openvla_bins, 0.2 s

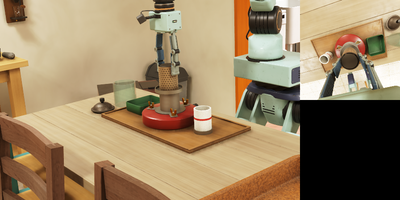R 59 -108 1566, 7 96 28, -59 -19 78, 61. Base. Camera 547, -7 -96 -29

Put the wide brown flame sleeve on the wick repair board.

127 112 123 128 128 128 97 128 128 128
